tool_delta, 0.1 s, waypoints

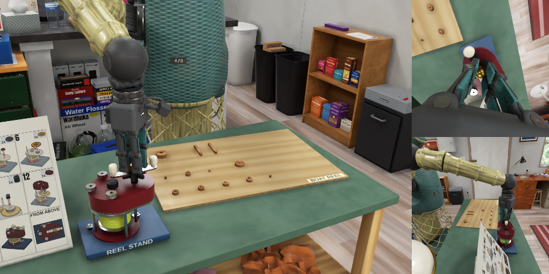R -153 447 822, 1 100 -1, -23 -1 -97, 18. Camera 631, 1 42 91, 100 -2 0

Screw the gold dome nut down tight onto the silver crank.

R501499500500499604491
